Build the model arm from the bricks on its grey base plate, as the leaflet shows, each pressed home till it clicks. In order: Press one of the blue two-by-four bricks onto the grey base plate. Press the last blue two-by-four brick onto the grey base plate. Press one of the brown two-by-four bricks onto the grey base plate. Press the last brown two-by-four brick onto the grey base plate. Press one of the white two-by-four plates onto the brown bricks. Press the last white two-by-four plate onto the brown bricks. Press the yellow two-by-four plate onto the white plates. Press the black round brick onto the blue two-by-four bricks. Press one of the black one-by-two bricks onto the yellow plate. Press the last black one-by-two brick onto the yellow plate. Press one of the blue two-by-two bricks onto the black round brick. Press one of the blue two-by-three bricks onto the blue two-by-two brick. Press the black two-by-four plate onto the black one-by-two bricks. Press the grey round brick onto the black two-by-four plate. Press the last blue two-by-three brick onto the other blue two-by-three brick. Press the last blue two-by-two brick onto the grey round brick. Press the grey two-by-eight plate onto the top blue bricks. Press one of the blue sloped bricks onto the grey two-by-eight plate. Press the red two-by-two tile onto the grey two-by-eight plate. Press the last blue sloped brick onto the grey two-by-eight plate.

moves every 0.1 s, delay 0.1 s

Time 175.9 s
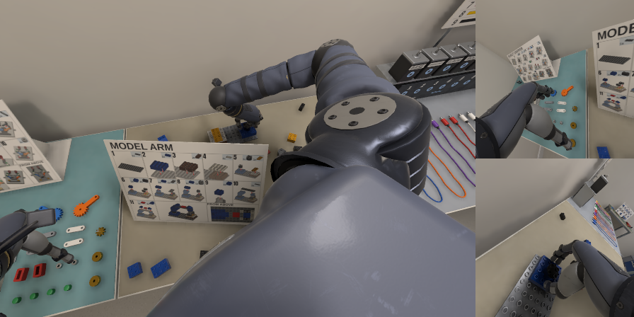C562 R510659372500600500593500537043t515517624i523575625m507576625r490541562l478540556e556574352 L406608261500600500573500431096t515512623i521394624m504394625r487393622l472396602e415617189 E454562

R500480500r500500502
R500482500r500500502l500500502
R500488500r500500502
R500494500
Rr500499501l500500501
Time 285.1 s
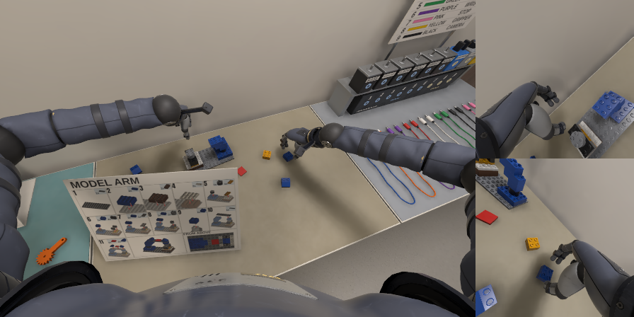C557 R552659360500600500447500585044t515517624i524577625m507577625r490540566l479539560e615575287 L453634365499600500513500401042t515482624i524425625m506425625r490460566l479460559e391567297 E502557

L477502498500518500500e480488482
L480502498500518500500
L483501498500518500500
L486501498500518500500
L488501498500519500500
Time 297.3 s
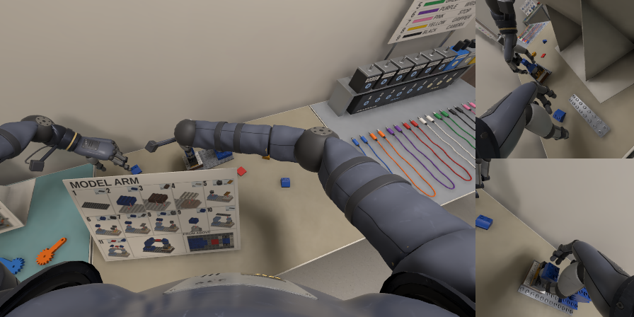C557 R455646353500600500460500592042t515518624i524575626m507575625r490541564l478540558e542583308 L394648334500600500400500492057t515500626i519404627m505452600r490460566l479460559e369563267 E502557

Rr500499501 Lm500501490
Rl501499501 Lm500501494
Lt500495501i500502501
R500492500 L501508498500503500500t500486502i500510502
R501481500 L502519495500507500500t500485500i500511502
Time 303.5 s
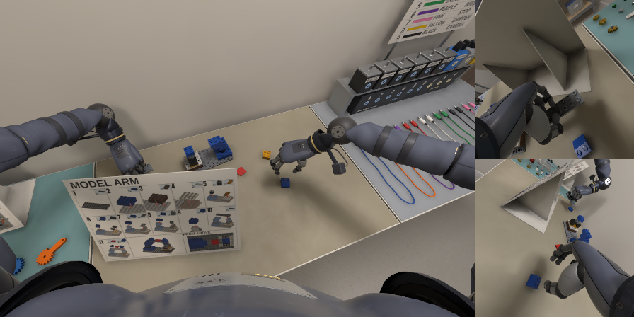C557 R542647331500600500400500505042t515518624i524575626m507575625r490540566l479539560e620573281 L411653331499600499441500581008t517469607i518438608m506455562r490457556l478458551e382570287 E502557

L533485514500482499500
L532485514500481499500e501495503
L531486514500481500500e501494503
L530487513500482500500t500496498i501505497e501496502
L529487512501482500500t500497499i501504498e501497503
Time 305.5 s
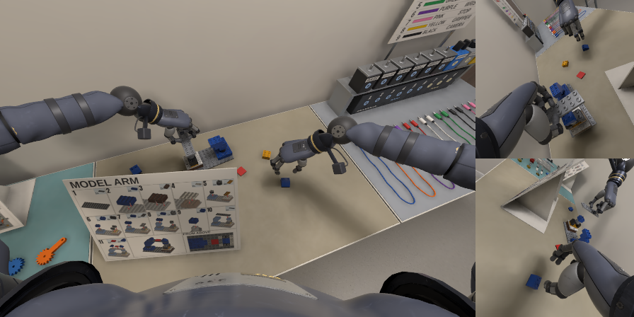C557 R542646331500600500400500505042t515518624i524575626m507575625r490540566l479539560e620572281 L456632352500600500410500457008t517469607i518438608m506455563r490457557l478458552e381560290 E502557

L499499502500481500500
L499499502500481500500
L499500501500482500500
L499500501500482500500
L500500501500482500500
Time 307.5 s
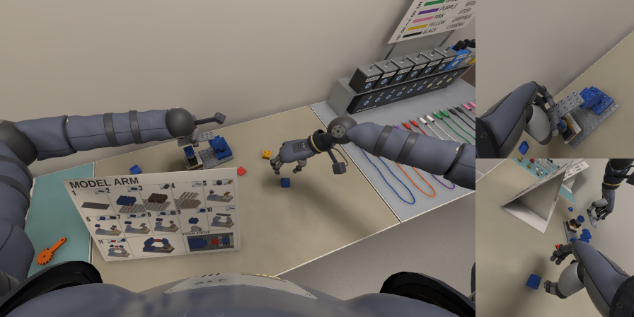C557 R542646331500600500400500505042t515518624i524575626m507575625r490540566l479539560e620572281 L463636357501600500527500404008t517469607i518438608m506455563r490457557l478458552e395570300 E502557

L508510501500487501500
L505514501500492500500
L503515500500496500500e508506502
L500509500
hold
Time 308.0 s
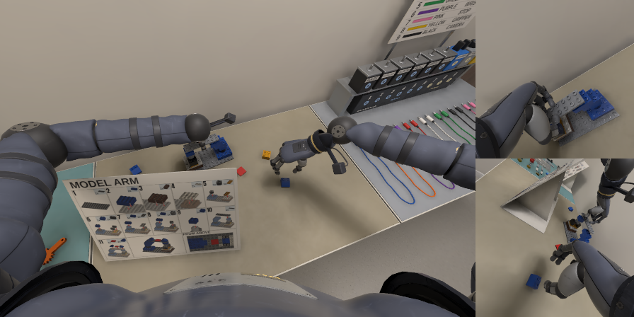C557 R542646331500600500400500505042t515518624i524575626m507575625r490540566l479539560e620573281 L466643357500600500543500410008t517469607i518438608m506455563r490457557l478458552e404576304 E502557

hold
hold
L500502500500501500500
L498503500500502500500
L497504500
L498503500
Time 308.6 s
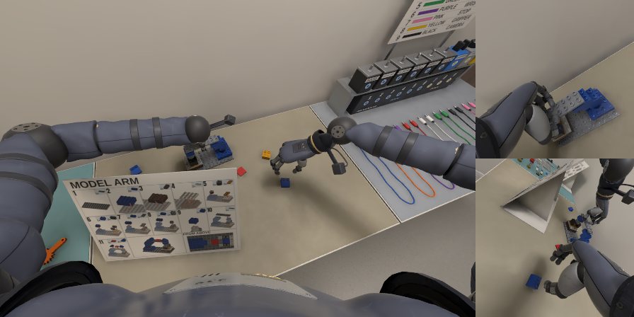C557 R542647331500600500400500505042t515518624i524575626m507575625r490540566l479539560e620573281 L466644357500600500542500409008t517469607i518438608m506455563r490457557l478458552e403576304 E502557

L499502500
L499501500
L499502500
hold
L499502500i501505498
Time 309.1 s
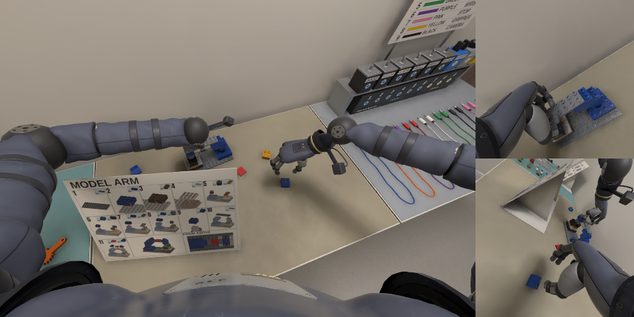C557 R542647331500600500400500505042t515518624i524575626m507575625r490540566l479539560e620573282 L465645357500600500541500409008t517469606i518437607m506455563r490457557l478458552e403577303 E502557

Lt499496498i501506497
Lt500495498i502507497r500500499l500500499
Lt500494497i502508496m500500499
L500503500t500492497i502509496
L500506500i501510495
R500500500 L499509500
L498514499
L498519499
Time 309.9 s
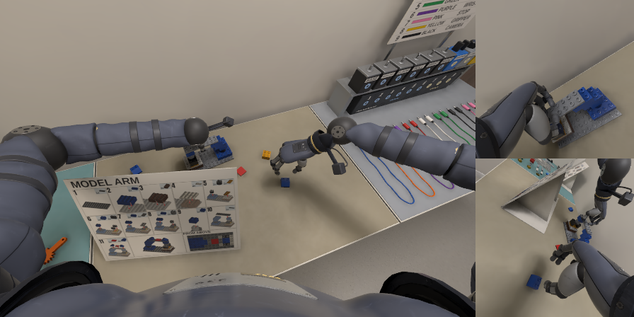C557 R542646331500600500400500505042t515518624i524575626m507575625r490540566l479539560e620573282 L465646358501600501541501409008t517469606i518437607m506455563r490457556l478458551e403577304 E502557

L497521499t501491496i502509497
L497521499
hold
L497521500
hold
hold
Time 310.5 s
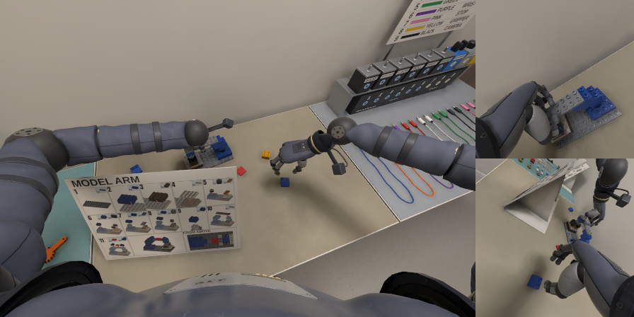C557 R542646331500600501400500505042t515518624i524575626m507575625r490540566l479539560e620573283 L465647359501600502541502409008t518469604i518436606m506455563r490457556l478458551e403579304 E502557

L498514500
L498508501
L499503501e500497502
L500500501t501494498i501507498e500496502
L500499500t500498499i500502499e500497501
Lt500500499i500499499
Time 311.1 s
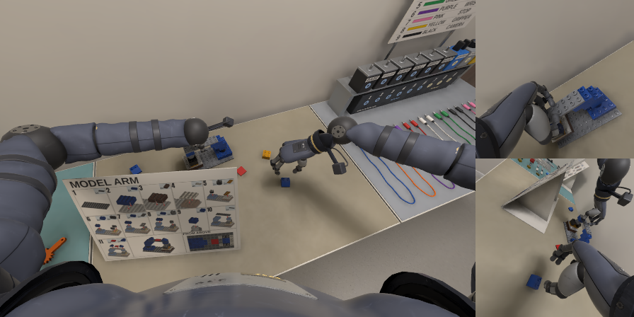C557 R542646331500600500400500505042t515518624i524575626m507575625r490540566l479539560e620572281 L465646357500600501541500409008t518469606i518437607m506455563r490457556l478458551e403577303 E502557

Lt500501499
L500499500i500499499
hold
Lm500500501
R500502500t500498500i499502500m499502500 L500498500t500501501i500499501m500501505r500500503l500501501
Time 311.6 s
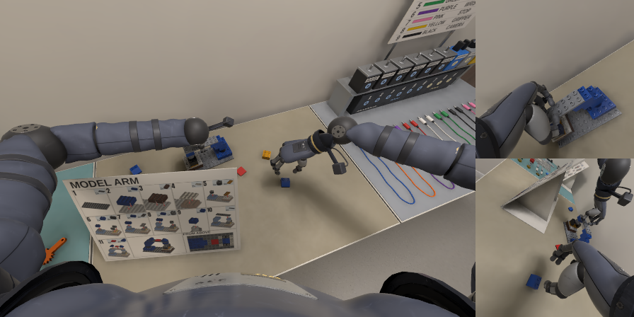C557 R542646331500600500400500505042t515518624i524575626m507575625r490540566l479539560e620572281 L465646357500600500541500409009t518470605i518436606m506455563r490457556l478458551e403577303 E502557

R502508500 L500488500i499499501m500502507r500501504l501502505
R505515500500498500500m500502500 L498477500500501500500i499499501m500502508r500502507l501501504
R507521500 L490470502500504500500m500500506r500501504l501501506
R508523501500498500500 L478470504500507500500i500499501m500499504r500500503
R506521501500498499500 L463482506500512500500r500500502l501501503e464480479
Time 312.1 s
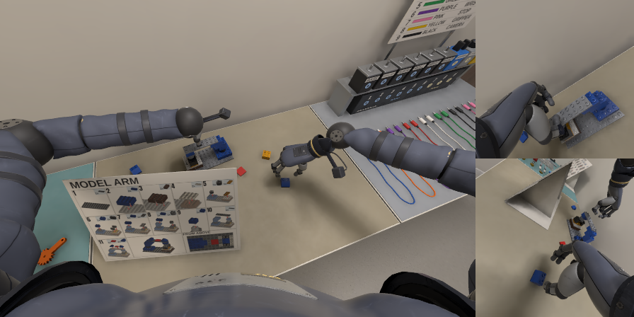C557 R544654331500600500400500503046t515516624i523577626m506578625r490540566l479539560e619575281 L462635358500600500537500407010t518471606i518435607m506457572r490459562l479460557e400573303 E502557

R502516500 L452494508500517500500t499505500i499496500l500500502e460482471
R500509499 L451500507500519499500t499508501i499493500m500500501r500500502l500500501e462485467
L455502504500519499500r500501501l500500501e468486468
L460502501500519500500t499504500r500501501
L466501500500519500500r500501501
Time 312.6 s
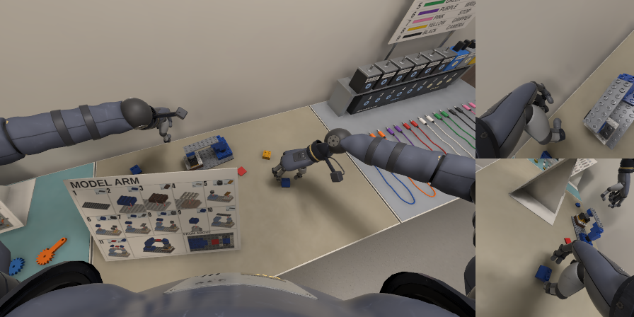C557 R546659331500600500400500501046t515516624i523577626m507578625r490540566l479539560e618579281 L439633361500600500506500400021t517478607i517428608m506456574r490459565l479461559e381563288 E502557

L470502497500518500500
L472504495500518500500
L474504494500519500500
L476504492500519500500
L476506491500519500500
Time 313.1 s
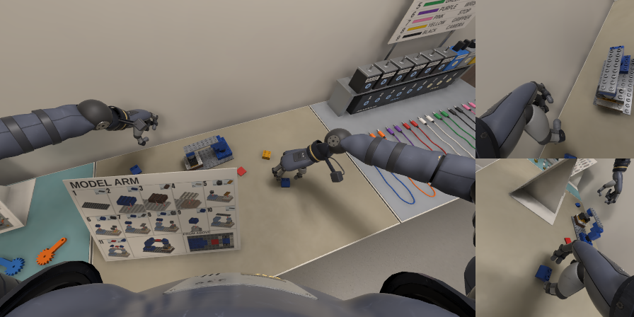C557 R546659331500600500400500501046t515516624i523577626m507578625r490540566l479539560e618578281 L423634359500600500471500404022t516479606i517427608m506456574r490460566l479461560e372559275 E502557

L476509489500519500500
L475512488500519500500
L475515486500519500500
L476517486500517500500
L479518487500515500500
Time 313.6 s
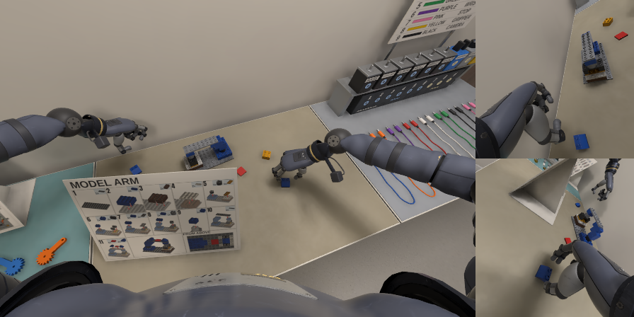C557 R546659331500600500400500501046t515516624i523577626m507578625r490540566l479539560e618578281 L409641352500600500440500420022t516479606i517427608m506456574r490460566l479461560e368558268 E502557

L484518489500512500500
L490517493500509500500
L495510497
L499503499
R500500500
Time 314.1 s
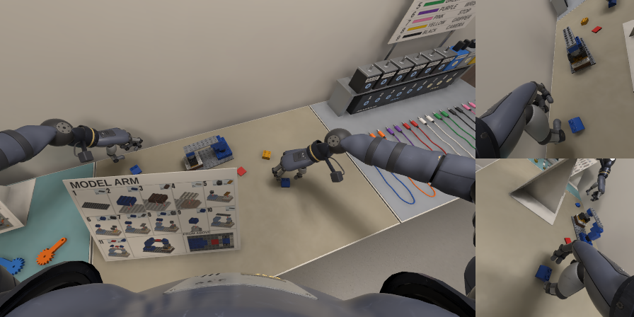C557 R546659331500600500400500501046t515516624i523577626m507578625r490540566l479539560e618578281 L403648348500600500428500431022t516479606i517427608m506456574r490460566l479461560e368562266 E502557

hold
R500501500 L500500500
R500506500
R500511500
R500515500
R500516500e495506502
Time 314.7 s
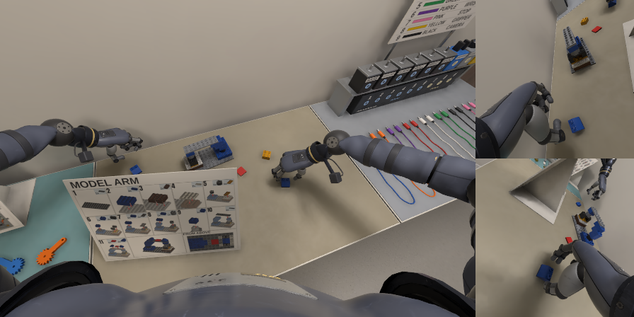C557 R546662331500600500400500501046t515516624i523577626m507578625r490540566l479539560e617580281 L403648348500600500428500431022t516479606i517427608m506456574r490460566l479461560e368562266 E502557

R500513500e496504502
R500509500e498503501
hold
hold
Rt500505500i500495500m500496500
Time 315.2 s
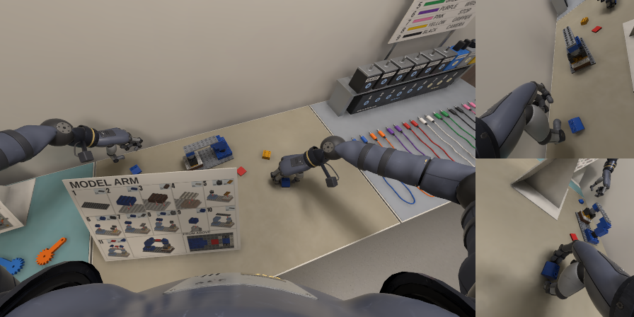C557 R546668331500600500400500501046t515516624i523577626m507578625r490540566l479539560e615582282 L403648348500600500428500431022t516479606i517427608m506456574r490460566l479461560e368562266 E502557

Rm500495500
Rt500505500i500494500m500495500
R500500500500499501500t500504500i500494500m500495500
Rt500504500i500494500m500495500
R500500499500500500500t500504500i500494500m500495500
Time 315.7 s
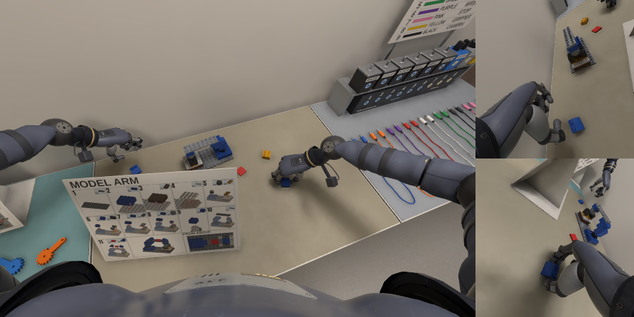C557 R546667331500600500400500500034t515522624i523570626m507572625r490540566l479539560e615582282 L403648348500600500428500431022t516479606i517427608m506456574r490460566l479461560e368562266 E502557

Rt500504500i500494500m500495500
Rt500499500i500499500m500495500
Rt501506499i500496499m500498499
Rt502516496i499492497m499495497r500501498l500500498
Rt502525493i499488496m499492496r500500497
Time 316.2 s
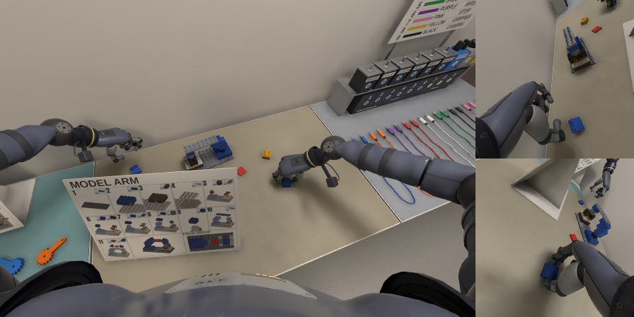C557 R546667331500600500400500500029t515522625i524566626m507566626r490540566l479539560e616582282 L403648348500600500428500431022t516479606i517427608m506456574r490460566l479461560e368562266 E502557

Rt502526492i498488496m499490496r500500497l501500497
R500500500i498487496r500500497l501501497
Rr500500497
Rr500500497l500500498
Rr500500497l500500498
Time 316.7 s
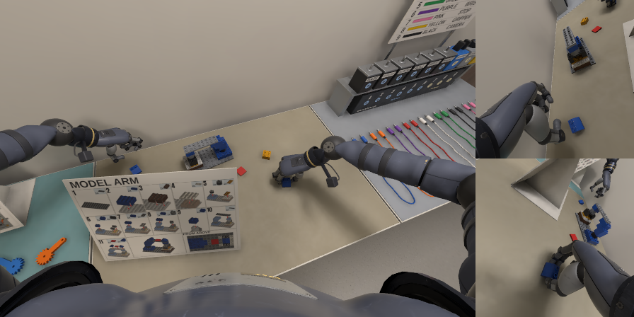C557 R546668331500600500400500500026t514525624i523565625m506566625r490540561l479540555e615582282 L403648348500600500428500431022t516479606i517427608m506456574r490460566l479461560e368562266 E502557

hold
R500498500r500501497l500501498
R500489500
R499478501500501500500
R491471506500503500500r499501499l500501498
R481469512500506500500
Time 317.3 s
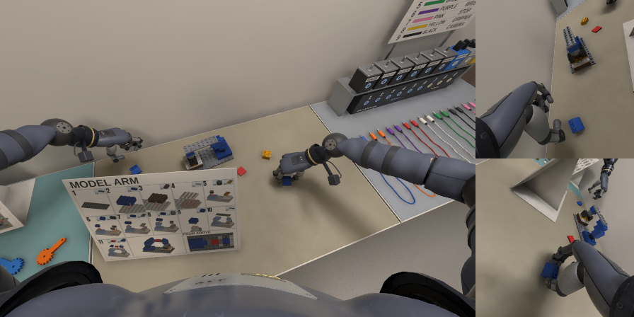C557 R545663331500600500400500501026t514525624i523565625m506566625r490541557l479540553e617580281 L403648348500600500428500431022t516479606i517427608m506456574r490460566l479461560e368562266 E502557

R470472518500509500500e489489519
R461477523500512500500r500501499e481492525
R458481526500513500500e477493527
R458482526500513500500
R458482526500514500500
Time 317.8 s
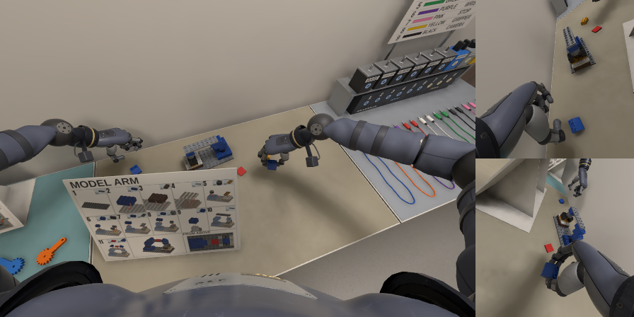C557 R529649341500600500402500519026t514525624i523565625m506566625r490542556l478541551e610575292 L403648348500600500428500431022t516479606i517427608m506456574r490460566l479461560e368562266 E502557

R457483525500515500500
R457484524501515500500
R456484523501515501500
R455485522500516501500e463493520
R455486522500517500500
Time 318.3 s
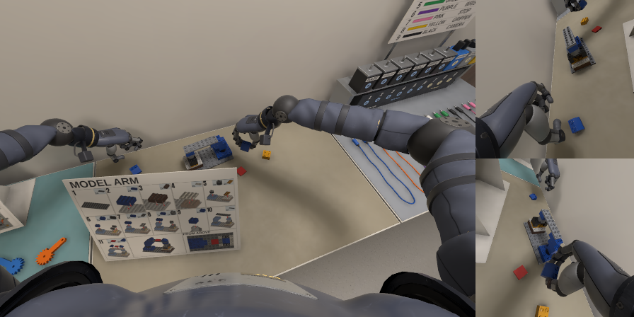C557 R505640355500600500411500545026t514525624i523565625m506566625r490542556l478541551e592572305 L403648348500600500428500431022t516479606i517427608m506456574r490460566l479461560e368562266 E502557

R454488518501518500500
R454490513501518500500
R455492506501518500500
R456494498500518500500
R457496488500519500500
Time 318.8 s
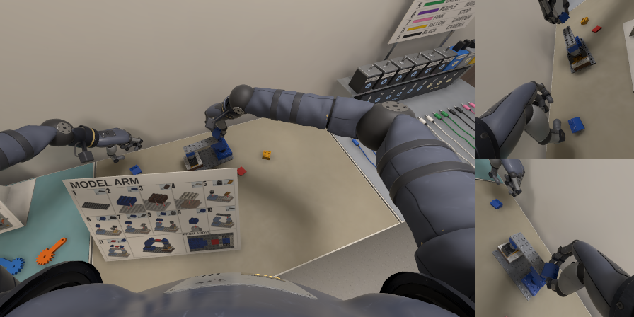C557 R480634364500600500430500572026t514525624i523565625m506566625r490542556l478541551e569571313 L403648348500600500428500431022t516479606i517427608m506456574r490460566l479461560e368562266 E502557

R458498481501518500500e459502501
R462501477501516500500
R468503477500514500500
R479511484500510500500e475515492
R490516492e486520491
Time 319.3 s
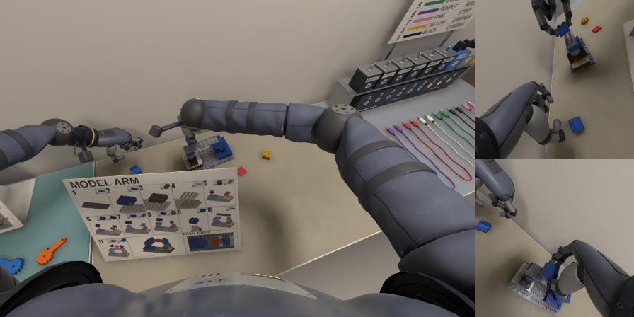C557 R458633354500600500456500590026t514525624i523565625m506566625r490542556l478541551e548574313 L403648348500600500428500431022t516479606i517427608m506456574r490460566l479461560e368562266 E502557

R498511497500501500500e495514494
hold
R501500500
R500500500
hold
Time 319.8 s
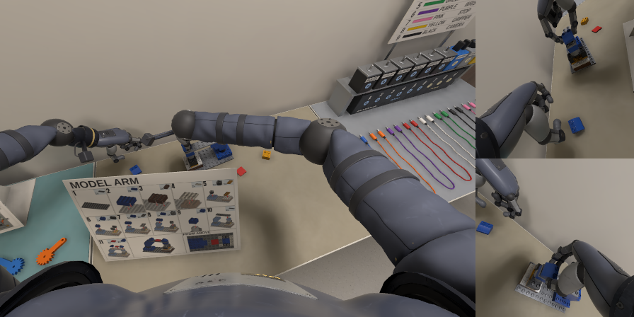C557 R455638352500600500459500591026t514525624i523565625m506566625r490542556l478541551e544579310 L403648348500600500428500431022t516479606i517427608m506456574r490460566l479461560e368562266 E502557

R500503500
R501505501
R502504502
R501503502
hold
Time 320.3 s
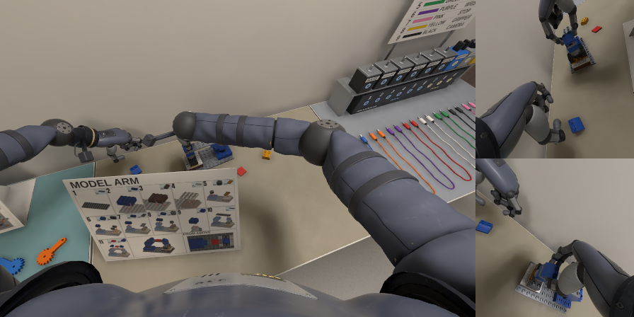C557 R456639353500600500459500591026t514525624i523565625m506566625r490542556l478541551e544580310 L403648348500600500428500431022t516479606i517427608m506456574r490460566l479461560e368562266 E502557

R500502500
R501502500
R501503500
hold
hold
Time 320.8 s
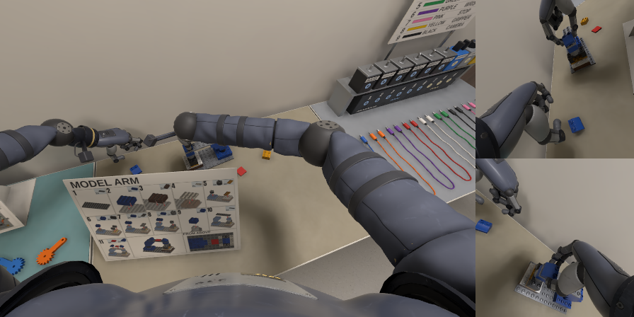C557 R456640353500600500459500591026t514525624i523565625m506566625r490542556l478541551e544581310 L403648348500600500428500431022t516479606i517427608m506456574r490460566l479461560e368562267 E502557

R501500501
R501498501
hold
R500499501
hold
R500501500
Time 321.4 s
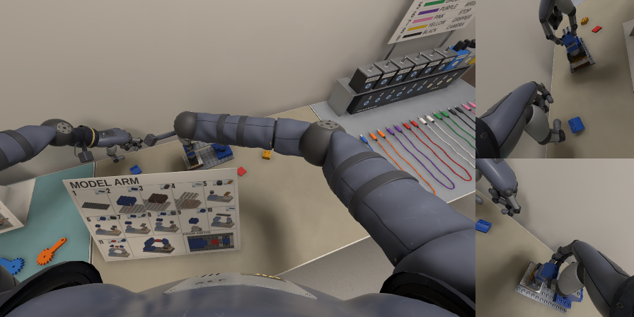C557 R456640353500600500459500591026t514525624i523565625m506566625r490542556l478541551e544580309 L403648348500600500428500431022t516479606i517427608m506456574r490460566l479461560e368562266 E502557

R500502500
R500503500
hold
hold
R500500501
R499499501
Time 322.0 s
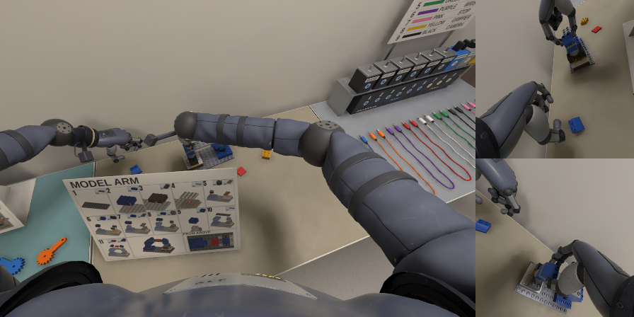C557 R456640354500600500459500591026t514525624i523565625m506566625r490542556l478541551e544581310 L403648348500600500428500431022t516479606i517427608m506456574r490460566l479461560e368562267 E502557

R499500501
R500502501
R500500499
R499499498
R499501499
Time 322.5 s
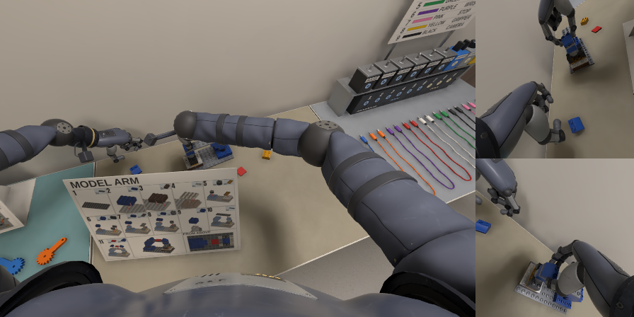C557 R456640354500600500459500591026t514525624i523565625m506566625r490542556l478541551e543580310 L403648348500600500428500431022t516479606i517427608m506456574r490460566l479461560e368562267 E502557

R500502500
R501500499
R501499498
R501501499
R501502500
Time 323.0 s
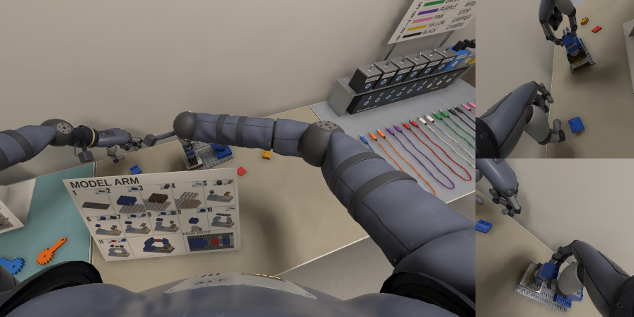C557 R456640353500600500459500591026t514525624i523565625m506566625r490542556l478541551e544581309 L403648348500600500428500431022t516479606i517427608m506456574r490460566l479461560e368562267 E502557

R502500500
R502499500
R502500500
R501502501
R501500501
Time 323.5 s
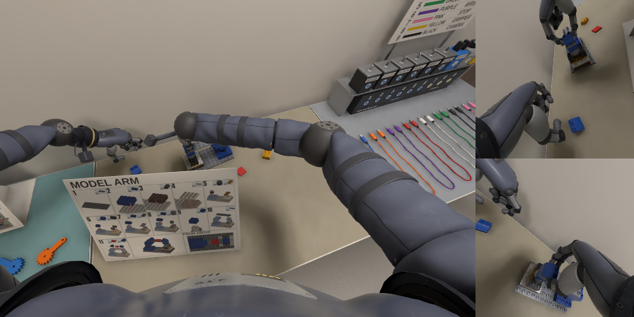C557 R456640353500600500459500591026t514525624i523565625m506566625r490542556l478541551e544581309 L403648348500600500428500431022t516479606i517427608m506456574r490460566l479461560e368562266 E502557

R501499501
R501500502
R501502501
R500500501
R499499501
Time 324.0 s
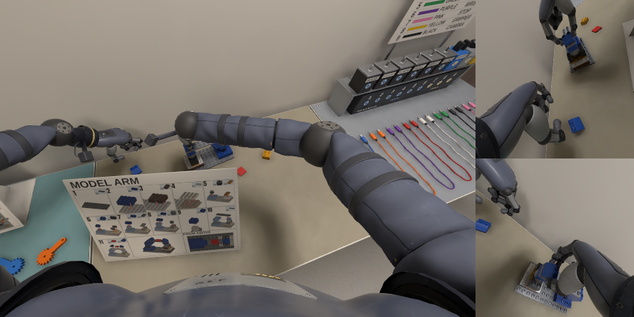C557 R456640354500600500459500591026t514525624i523565625m506566625r490542556l478541551e544581309 L403648348500600500428500431022t516479606i517427608m506456574r490460566l479461560e368562266 E502557

R499500501i498486495m500490497r500501500l500501500
R500502501
R500500499
R500499498
R499500499
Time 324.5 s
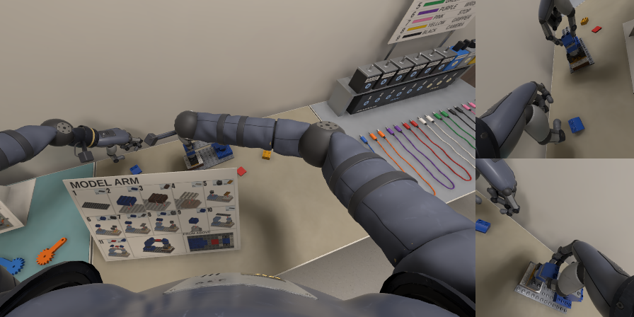C557 R456640354500600500459500591026t514525624i523565625m506566625r490543556l478542551e544581309 L403648348500600500428500431022t516479606i517427608m506456574r490460566l479461560e368562267 E502557

R500502500
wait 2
R500502500
hold
Rt503529490i498484495m500488496
R500504500t505539483i498479492m500483492
R500507500t505540482i498478492
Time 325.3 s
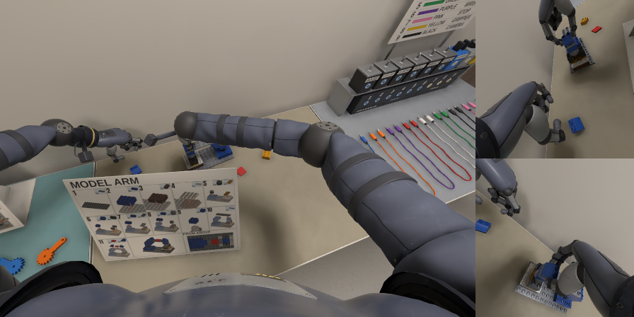C557 R456640354500600500459500591025t514525624i523565625m506566625r490543556l478542551e544581309 L403648348500600500428500431022t516479606i517427608m506456574r490460566l479461560e368562267 E502557

R501509500t505541482i497477492m499482493
R501512500m498482493e499502499
R500512500
R501513500
Rm498481491
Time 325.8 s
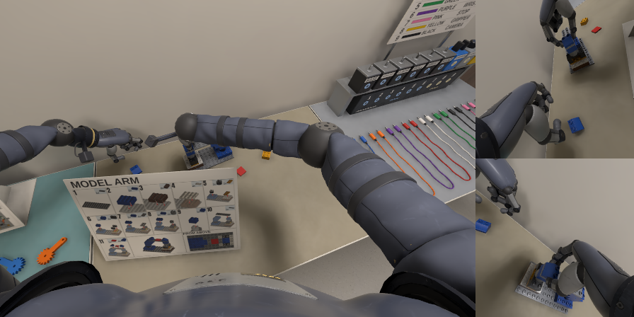C557 R456641354499600501459499591025t514525624i522565625m507566625r490543556l478542551e543581310 L403648349500600500428500431022t516479606i517427608m506456574r490460566l479461560e368562267 E502557

hold
hold
hold
R502509501
R502506501
R501503500
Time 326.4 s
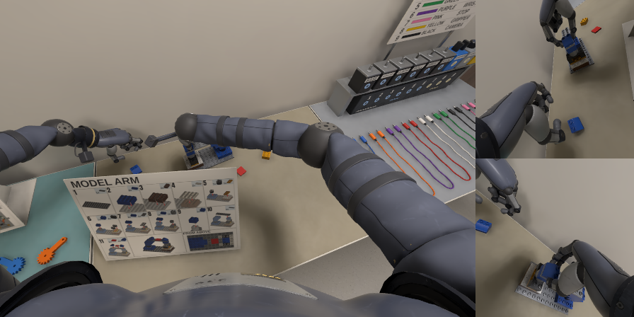C557 R455641354499600501459499591025t513525624i522565626m504566624r490543556l478542551e543581310 L403648349500600500428500431022t516479606i517427608m506456574r490460566l479461560e368562267 E502557

R501501500t505532488i499483494m501485494
R501501500t502511497i500494498m500495498
R501500500t500499500i500501500m500501500
Rt500498500i499502500m499502500
Rt500497500i499503500m499503500
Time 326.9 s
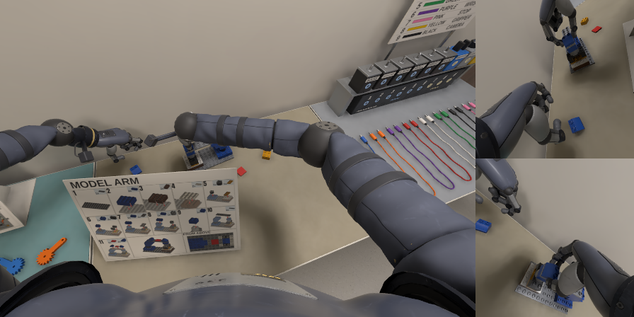C557 R456641354500600500459500591027t513524624i522566626m505567625r490543556l478542551e544581309 L403648348500600500428500431022t516479606i517427608m506456574r490460566l479461560e368562267 E502557

Rt500497500i500504500m499504500
Rt501493500i501508500m501508500r500498503l500498503
Rt501496500i502507500m502505500r500499503l501497505
Rt502498500r500498506l501497505
R500493500l501499505
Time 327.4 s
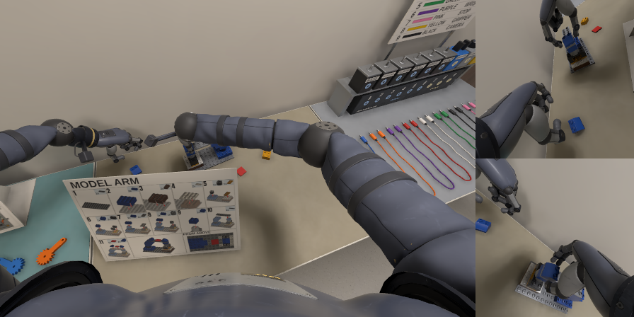C557 R456641354500600500459500591042t514517624i522574626m505575625r490542559l478540553e544581309 L403648348500600500428500431022t516479606i517427608m506456574r490460566l479461560e368562266 E502557

R500483500r500500502
R500479500r500500502l500500503
R501480499r500500502
R501487500
R500494500r500500502
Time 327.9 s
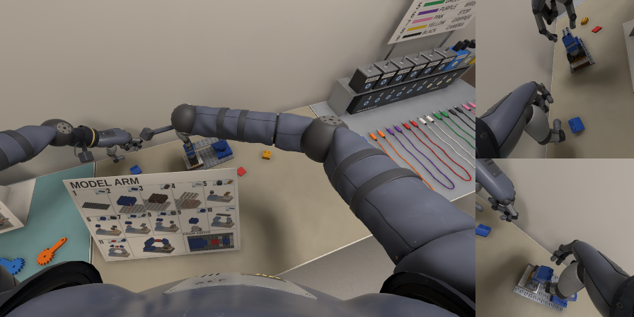C557 R456633354500600500459500591042t515517624i523576626m506575625r490541564l478539559e545578311 L403648348500600500428500431022t516479606i517427608m506456574r490460566l479461560e368562267 E502557

hold
R500500500
Rr500499501
Ri500502500m500499500
Rt500493502i499510502m499489494
Rt500482502i495520501m499475478
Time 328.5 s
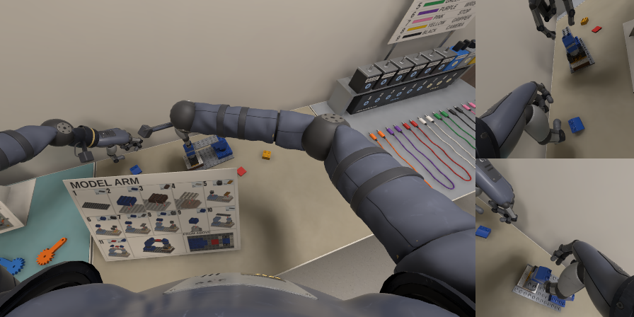C557 R456632354500600500459500591043t515517624i523577626m506574625r490540566l478539559e545577311 L403648348500600500428500431022t516479606i517427608m506456574r490460566l479461560e368562267 E502557

Rt500475499i494524498m500471459
Rt500478497i494519496m501481461
Ri496510497m501494477
Rm501498492
Rm500500495
